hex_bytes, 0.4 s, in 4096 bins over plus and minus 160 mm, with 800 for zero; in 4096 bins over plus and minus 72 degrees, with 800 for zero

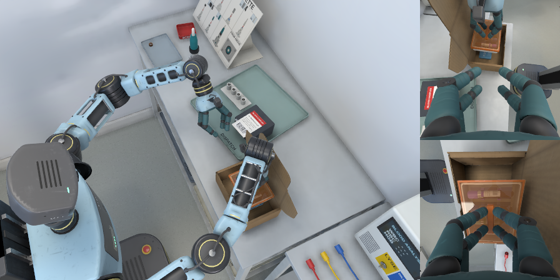R 136 1033 448, 0 100 -1, 91 0 41, 7, tips 19 -11 131, 19 12 131, -19 12 130, -19 -11 131. L 27 949 610, 33 77 -55, -86 0 -52, 28, tips 19 22 131, 19 -22 131, -19 -22 131, -19 22 131. Base. Camera 1174, 0 86 51, 100 0 0

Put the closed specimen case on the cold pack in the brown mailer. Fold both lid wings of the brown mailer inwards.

80680D801800800800FFF800800800800800800800800800800800800806802802800800800BF4800800800800800800800800800800800800800800800
